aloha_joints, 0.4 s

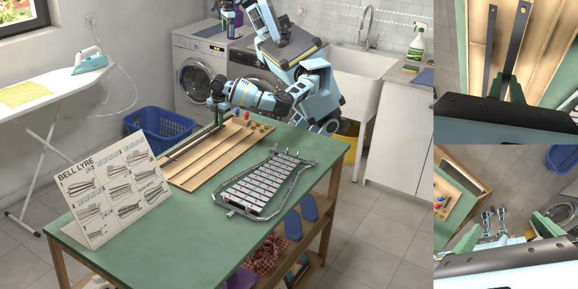R joints 14 140 55 102 -36 102 -131, 361 -238 385, 0 0 -100, 0 -100 0, 110. L joints 115 42 -71 79 -96 105 -111, 596 303 110, 1 -1 -100, -56 83 -1, 17. Torso joints 379. Base. Camera 1207 2139 1145, -27 -81 -51, -95 31 0
[2.008, 0.732, -1.244, 1.377, -1.677, 1.827, -1.930, 0.16, 0.250, 2.436, 0.952, 1.774, -0.622, 1.781, -2.286, 1.00, 0.379, 0.000, 0.000, 0.000]

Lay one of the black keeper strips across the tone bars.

[1.994, 0.976, -1.240, 1.523, -1.628, 1.825, -2.034, 0.00, 0.250, 2.436, 0.952, 1.774, -0.623, 1.782, -2.286, 1.00, 0.379, 0.000, 0.000, 0.000]
